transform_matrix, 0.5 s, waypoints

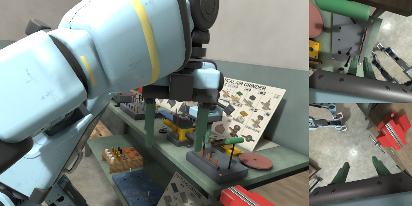R 344 -382 258, -1 -1 -100, 100 0 -1, 68. L 479 21 98, 0 0 -100, -87 -50 0, 17. Base. Camera 314 -738 407, -2 97 -24, 100 3 7
right matrix: 0.004 1.000 -0.005 0.344 1.000 -0.004 -0.007 -0.382 -0.007 -0.005 -1.000 0.258; gripper: 0.068
left matrix: 0.500 -0.866 0.003 0.479 -0.866 -0.500 -0.004 0.021 0.004 0.000 -1.000 0.098; gripper: 0.017
base: 0.000 0.000 0.000

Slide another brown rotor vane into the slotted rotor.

left matrix: 0.500 -0.866 0.002 0.479 -0.866 -0.500 -0.004 0.021 0.004 0.000 -1.000 0.072
